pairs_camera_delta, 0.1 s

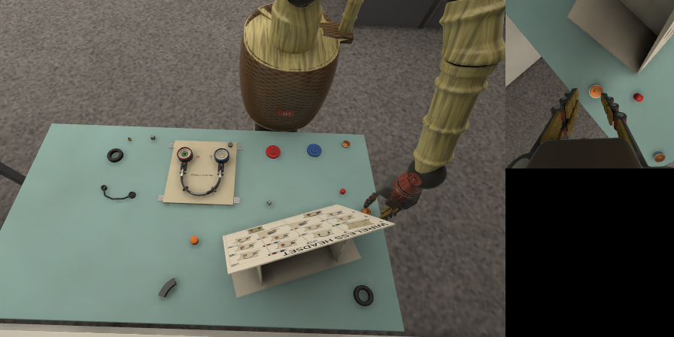R 420 137 887, -2 46 89, -82 -52 25, 47. Base. Camera 887, 2 -47 -88

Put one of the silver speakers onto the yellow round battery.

position x=-14 y=+4 z=+12 rotation rx=-0.1 ry=+2.7 rz=+5.2 | base forward=+0 left=+0 turn_left=+0.0
